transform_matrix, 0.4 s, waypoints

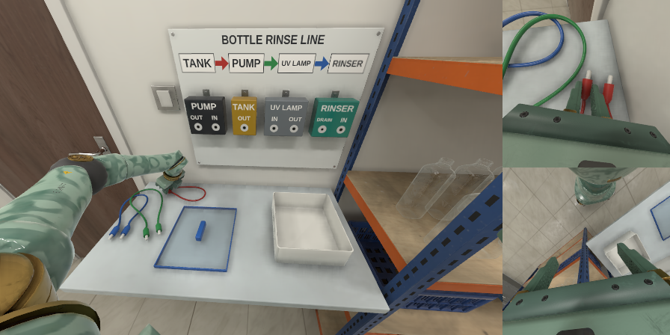R 309 -160 1274, 0 0 -100, 0 100 0, 110. L 479 658 863, -2 50 -86, 100 4 0, 17. Base. Head 29 34. Camera 145 43 1389, 72 39 -57, 48 -88 0
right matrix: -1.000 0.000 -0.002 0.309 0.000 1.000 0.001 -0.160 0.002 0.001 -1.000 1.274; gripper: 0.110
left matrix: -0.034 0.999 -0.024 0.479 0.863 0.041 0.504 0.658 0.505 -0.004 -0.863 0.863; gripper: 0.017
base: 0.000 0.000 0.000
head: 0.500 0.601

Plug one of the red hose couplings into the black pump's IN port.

right matrix: -1.000 0.000 -0.001 0.309 0.000 1.000 0.001 -0.161 0.001 0.001 -1.000 1.274
left matrix: 0.286 0.951 0.115 0.482 0.825 -0.306 0.475 0.578 0.487 -0.041 -0.872 0.981; gripper: 0.000
head: 0.497 0.601
